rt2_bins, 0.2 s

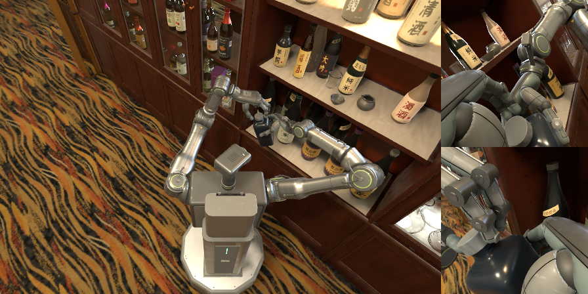R 368 -192 1094, 7 73 -68, 99 -12 -2, 73, tips 17 9 148, 24 100 149, 4 100 149, -15 99 144, -33 98 130. L 373 -159 1179, -9 -42 -90, 10 90 -42, 56, tips 18 -19 148, 28 -92 149, 7 -93 149, -12 -48 78, -25 -47 71. Camera -557 69 2110, 62 -3 -79, -1 -100 3

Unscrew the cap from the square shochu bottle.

0 128 128 128 128 128 128 125 128 128 128 128 128 128 128 128 128 128 128 128 128 128 128 128 127 128 127 100 71 130 128 128 128 128 128 128 128 128 128 128 128 128 128 128 128
